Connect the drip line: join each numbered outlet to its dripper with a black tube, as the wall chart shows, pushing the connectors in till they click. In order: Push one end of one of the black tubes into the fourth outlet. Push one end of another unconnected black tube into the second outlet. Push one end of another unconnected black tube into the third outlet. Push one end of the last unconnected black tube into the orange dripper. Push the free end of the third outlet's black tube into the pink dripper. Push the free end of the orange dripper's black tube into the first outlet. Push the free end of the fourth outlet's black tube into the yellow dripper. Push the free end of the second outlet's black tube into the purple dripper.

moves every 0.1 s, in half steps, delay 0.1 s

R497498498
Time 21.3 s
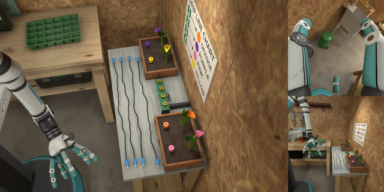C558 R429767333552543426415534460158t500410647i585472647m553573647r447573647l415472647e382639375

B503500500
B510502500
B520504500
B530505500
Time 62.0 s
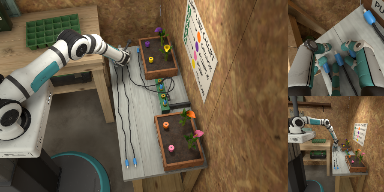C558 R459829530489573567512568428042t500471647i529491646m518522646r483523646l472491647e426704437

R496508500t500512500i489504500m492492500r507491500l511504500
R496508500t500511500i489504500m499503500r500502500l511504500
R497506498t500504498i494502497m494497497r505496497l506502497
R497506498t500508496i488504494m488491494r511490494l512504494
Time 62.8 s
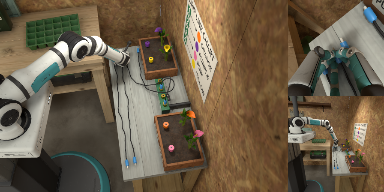C558 R459832531489573567512568428012t500490644i509496643m513507645r487509645l491497643e426706438

hold
hold
R497488498
R496470495498500499500
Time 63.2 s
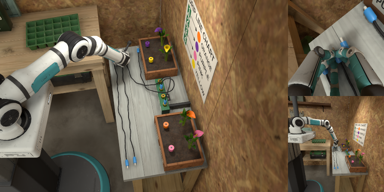C558 R459832531490573567512568428011t500489644i509496643m513507645r487509645l491497643e426706438

R503442483495494490500
R510424469490488478500
R520426453488482467500i489504493
R524440442482476461500
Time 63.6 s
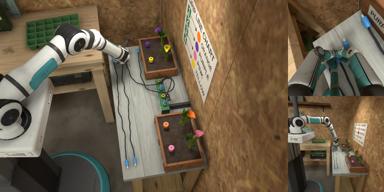C558 R460822528493577564520564426012t500490644i509496643m513507645r487509646l491497643e425693437

R530452434477474457500
R533458429476474455500
R535464421477474457500
R538468416474474458500
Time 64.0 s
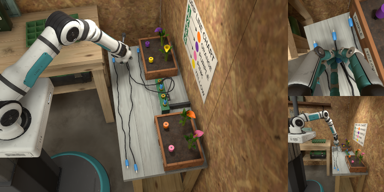C558 R467811514508585552551542425011t500490644i509497643m513507645r487509646l491497643e424676433

R541472412474474458500
R540476414473474460500
R533484429477480469500
R525490445483484478500
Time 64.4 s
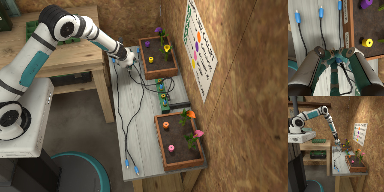C558 R477805497525588540573510432011t500490644i509497643m513508645r487509646l491497643e423666427

R521494452484488481500
R521494452486488482500
R520494453485488483500
R521494454485488483500
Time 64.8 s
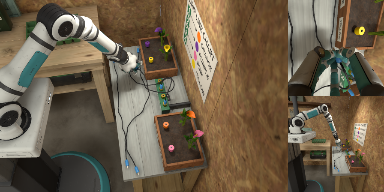C558 R483803487535588533580491441011t500490644i509497643m513507645r487509646l491497643e424663424

R520494453486488482500
R522492453484488481500
R535492440478482475500
R548494424470476469500
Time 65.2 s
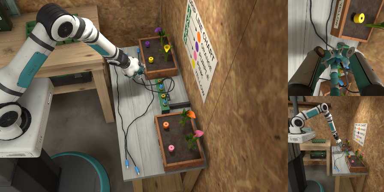C558 R489802478544586527583474450011t500490644i509497643m513508645r487509646l491497643e424661422

R557494420467474465500
R559496424467474465500
R560502434466474467500
R562506442465474466500
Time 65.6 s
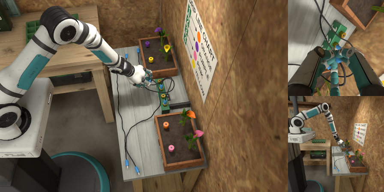C558 R502801461559579518580445476011t500490644i509497643m513508645r487509646l491497643e429661418

R561510458465474466500
R555514476470476469500
R533528488482484479500
R508538495
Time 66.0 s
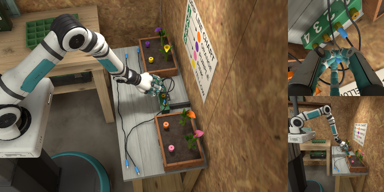C558 R516803452574566513566425507011t500490644i509497643m513508645r487509646l491497643e435669417

R494526499
hold
R497498498
hold
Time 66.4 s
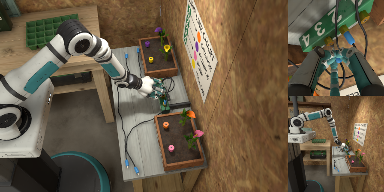C558 R517809452576564513563423510011t500490644i509497643m513508645r487509646l491497643e437675418

hold
R498502499495500504500
R497508501490500508500
R497510501492500509500
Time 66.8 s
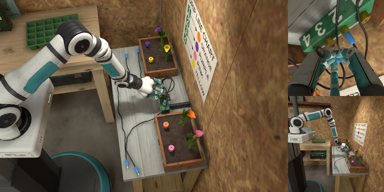C558 R517809452575565512564424511011t500490644i509497643m513508645r487509646l491497643e437675418

R498508499
R500506496
R503504495
R502504497
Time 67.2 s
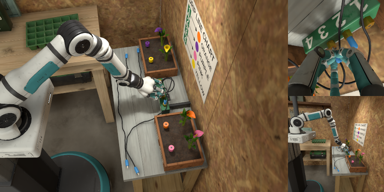C558 R517812452572568509567427514011t500490644i509497643m513508645r487509646l491497643e437676419

R498506499
R496504500
R497502498l511503493
hold
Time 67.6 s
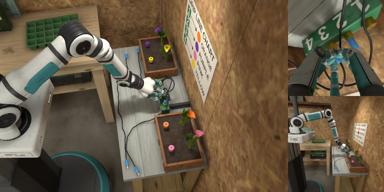C558 R517813452572568510567427514011t500490644i509497643m513508646r487509646l491498643e438677419

hold
R499504497
R499508497t500510494i487504491m483487488r516486488l514504491
R499508497t500516489i479507483m478480479r522479479l522507483
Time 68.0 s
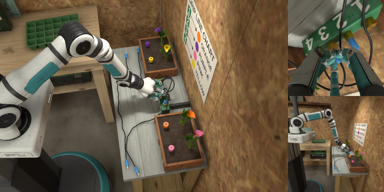C558 R517813452572568510567427514011t500490644i509497643m513508646r487509646l491498643e438678419

R498508496t500519486i475508478m476477474r524476474l526508478
R498510496i474508478m475476474
R499512497t500515489i478507482m478479478r522479478l523506482
R499514497t500511493i482505488m481483484r519483484l518504487
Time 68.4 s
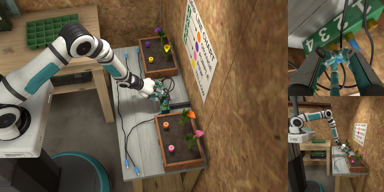C558 R517814452573568510567427514009t500492643i509498643m513508645r487508645l492499643e438679419

R499516497t500507496i487503492m484488488r516487488l513503492
Rt500503498i493502496m487492493r512491493l508501496
Rt500502499i496501498m491493495r509493495l505500498
R499504497t500498500i500499499m494497496r507497496l500499499
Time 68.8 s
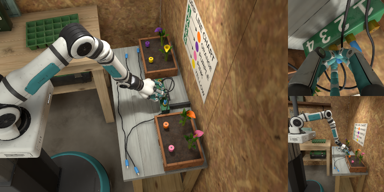C558 R517815452573568510567427514011t500491644i509498643m513508646r487509646l492498643e438680419

R499500497t500491502i508497502m499504499r501504499l492496502
R499498497503500499500t500487502i513496503m503509500r498509500l486495503
R498492496508500498500t500486503i513496504m503510501r498509501
R495470497t500485504m502510502r498510502
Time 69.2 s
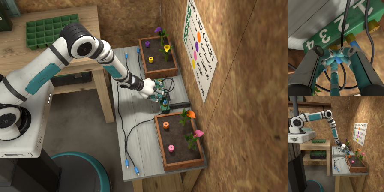C558 R517815452573568510567427513017t500487643i514495644m514511645r486511645l486496644e438679419

R494452499t500492502m499508501r500507501
R496462500t500499500m498503500r501503500
R497486498m499500500r501500500
Rt500502500l499500500
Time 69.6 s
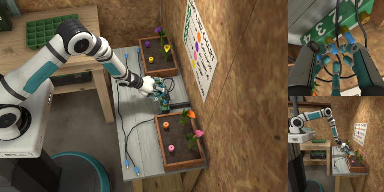C558 R517808452573567512566426511036t500474647i523493647m515521647r485521647l478493646e437673418

Ri498501500m500499500r501498500l501500500
Rt500505500i495502500m497496500r503496500l504501500
Rt500508500i491503500m495494500r505493500l508502500
Rt500510500i489503500m494492500r506491500l510503500
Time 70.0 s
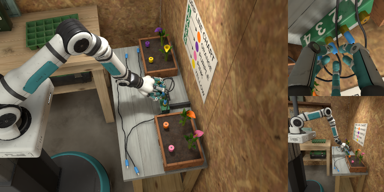C558 R517808452573567512566426511032t500476647i522493647m514520647r486519647l478493646e437673418

Rt500510500i494502500m493491500l510503500
Rt500505500i494502499m497495500r504495499l505502500
Rt500504500m497495499r503496499l504501500
Rt500505497i490503496m495493495r507492495l507502496
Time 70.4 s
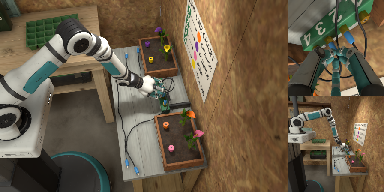C558 R517808452573567512566426511013t500487647i513496647m509512648r490512648l488496647e437673418

Rt500502500i498500500m498497499r503498499l502501500
R497504498t500501500m498497499r503497499l501500500
R497510498m497497499
R499514497r504496498
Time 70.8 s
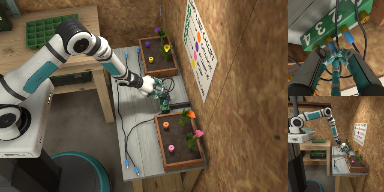C558 R517808452573567512566426511011t500488647i511497647m509511648r491511648l489497647e437674418

R499516497i499500499m496495498
R497516498r505495497
R497516498m496494497
R495520497m496494497
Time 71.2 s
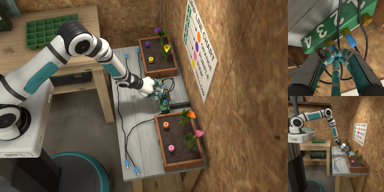C558 R517811452574567512566426511010t500488647i511497647m508511648r492511648l489497647e437676418

R495524497m495494496r505494496
R495524497m495493496r506493496
Rr506491495
R498520496m494490495r507489495
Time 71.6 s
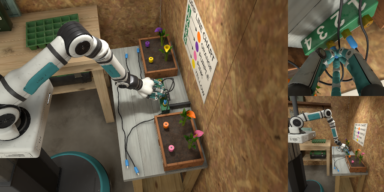C558 R517812452574566512565425511013t500488647i511497647m508513648r492514648l489497647e438677419

R498520496500500504500r507488494
Rm494489494r507487494
Rm493488493r508487493
R498518496t500499499i501499499m494489493r507487493l500499499
R498510496t500496499i504498499m496492493r505490493l496498499
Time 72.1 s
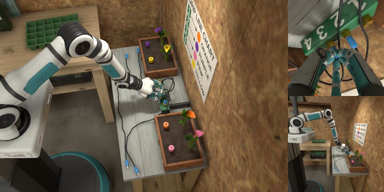C558 R517811452575565512564424510012t500488647i511497647m508512648r492513648l489497647e438678419

R496502495t500492499i507497499m499496493r503494493l493497499
R493500496t500490500i510497500m502501494r500499494l490497500
R484494495t500489500i511496501m504507496r497504495l489497500
R451480491t500489501i512496501m507512499r494509497l488496501
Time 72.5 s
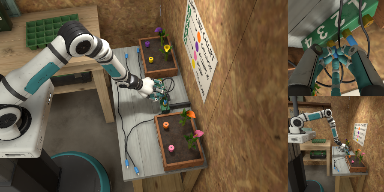C558 R516811452574567512566426511016t500480646i518494646m509510642r491511644l482494646e437676419

R421464484499498502500t500489500i512496500m510515503r490515501l488496500
R418444473499492506500t500492500m508512504r491513504
R432430462496484514500i505498500m505508504r494509505
R444430446491474522500
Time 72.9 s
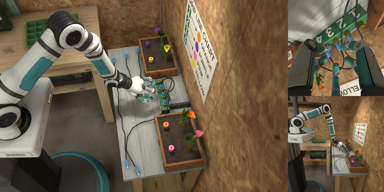C558 R501803448571569514568428515046t500468646i530490646m518525645r482524644l470490646e432665418

R446438431488466528500
R448452418484466530500
R452464414482468529500
R466478429483476523500
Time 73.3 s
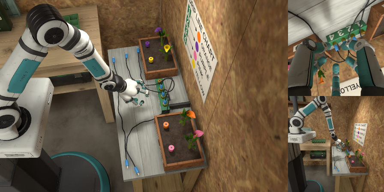C558 R489791433551583521574445538051t500467646i531489646m520527646r480527647l468490646e426646402

R480492450486484515500
R487498461486488510500
R487498461486488510500
R485496460488488511500
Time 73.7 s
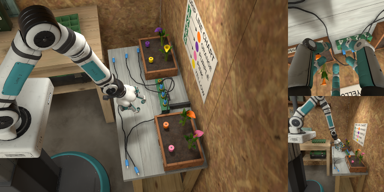C558 R485790423539590517574458553051t500467646i531489646m520527646r480527647l468490646e424640394

R486496458489488510500
R486498463490490508500
R490500475494494506500
hold
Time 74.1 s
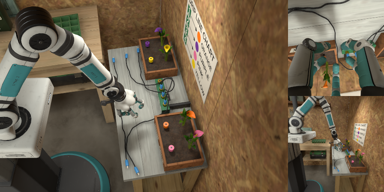C558 R482789415532594513572467561051t500467646i531489646m520527646r480527647l468490646e423638390

hold
hold
R491498476492488509500
R485498453482474517500
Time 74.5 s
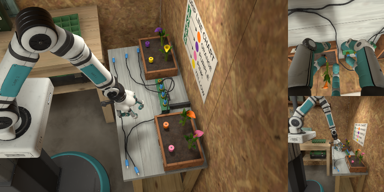C558 R481790414530594513571469563051t500467646i531489646m520527646r480527647l468490646e423638389

R481506432473468521500
R479516421465466523500
R477524420461468525500
R475530423459468524500
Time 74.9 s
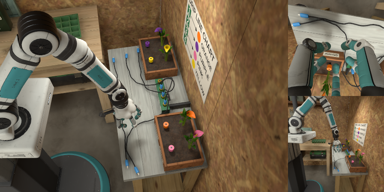C558 R477792399513599497556495582051t500467646i531489646m520527646r480527647l468490646e425638386

R478534430458468521500
R479538435458468518500
R481544443458466518500
R481548451458464518500
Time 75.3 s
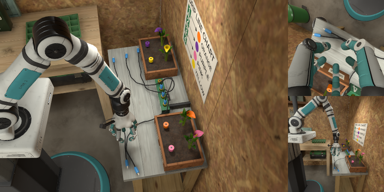C558 R472800384502595469533529590051t500467646i531489646m520527646r480527647l468490646e432645389

R483550459459464517500
R486554465461462513500
R488558474462460512500
R488556481463460510500
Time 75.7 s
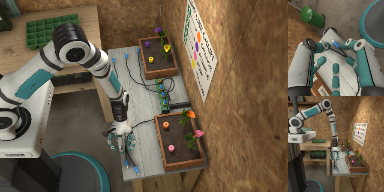C558 R470811374503582443504557582051t500467646i531489646m520527646r480527647l468490646e441659397

R492536490477472507500
R495514497
R497502498498498499500
R497500498
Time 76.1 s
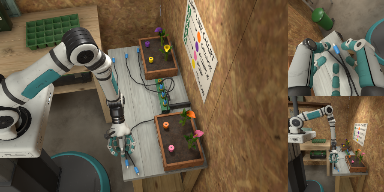C558 R469817373510574433489568573051t500467646i531489646m520527646r480527647l468490646e444671405

hold
hold
hold
R504516479
R511534460
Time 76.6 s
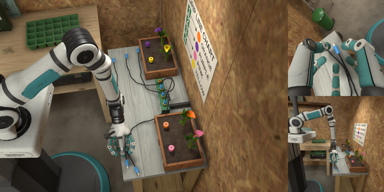C558 R469818372510573433489568572051t500467646i531489646m520527646r480527647l468490646e444672405

R514540452
R513538456
R507532474
R501526491501498498500t500501500i499501500m499499500r501498500l501500500
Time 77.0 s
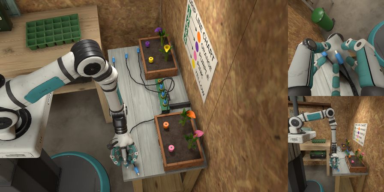C558 R472826363510573433489568572051t500467646i531489646m520527646r480527647l468490646e450679399

R498516499t500505500i496502500m497496500r503496500l504501500
R498508499t500508500i492503500m495494500r505494500l508502500
R498508496t500511500i490503500m494493500r507494500l510503500
R498508496t500511500i489504500m493492500r508493500l511504500
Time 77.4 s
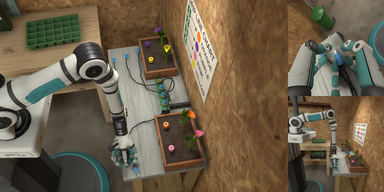C558 R473829363511574433488568573038t500472647i527491647m517522646r483520646l473491646e451682399

R498508496t500512500i489504500m493492501r508493501l511504500
R498506496t500510500i489504500m501503501r500504501l511504500
R498506496t500504498i495501498m495497498r505498498l505502498
R499508497t500508496i489503494m490491494r511492494l511504494
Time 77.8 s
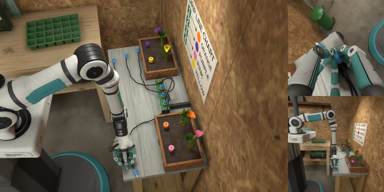C558 R473831363511574433488568573019t500486647i515495647m514514646r486512646l485495647e451684399

R499508497t500511493i484505490m486486491r515487491l515505490
R499508494t500511494i485505491m485486490r515488491l515505491
hold
hold
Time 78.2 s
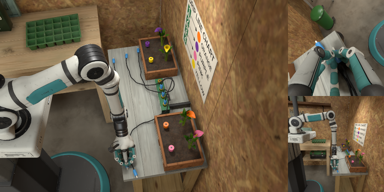C558 R473832363511574433488568573011t500490644i509497644m513509645r487507644l491496643e452685399

R498488496
R498468496500502500500
R501442498510510495500m486490491l511504493
R505422503521518489500
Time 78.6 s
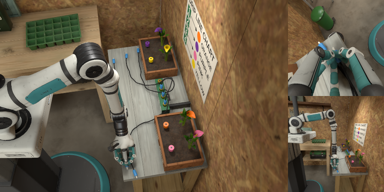C558 R473827363511574434490567574011t500490644i509497643m513509645r487508645l491497643e451682399

R509424508530524486500r515490490
R513436510536530484500
R516444512537530483500
R520448517538530481500
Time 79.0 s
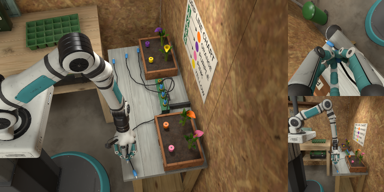C558 R475813366508587451512548587011t500490644i509497643m513509645r487508645l491497643e445662390

R524452522539528479500
R527454524539528479500
R531458526539528479500
R538460533543528477500
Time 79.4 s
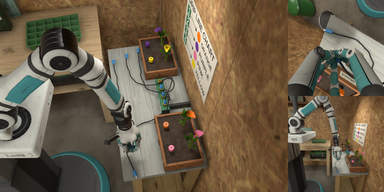C558 R481803372514596475536519591011t500490644i509497643m513509645r487508645l491497643e437649381

R554460553554532470500
R574458567565538463500
R575468565564536465500
R568480557555530468500
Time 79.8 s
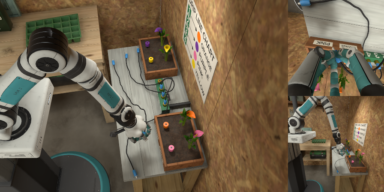C558 R495794385535593508557472577011t500491644i509497643m513509645r487508645l491497643e432643375

R567492556550526472500
R569500555549524471500
R570510553549524471500
R567520547544522471500t500504498i494502496m489494494r512494494l505502496
